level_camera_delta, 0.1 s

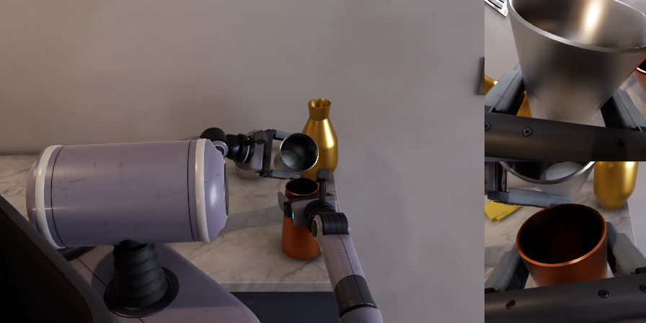R 105 710 1051, -20 26 95, 98 -1 21, 82. L 99 658 1141, 91 35 23, -13 76 -63, 82. Camera 857, -2 50 86, 100 4 0

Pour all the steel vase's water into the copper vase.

R500500500500500500490 L500494499511500503490
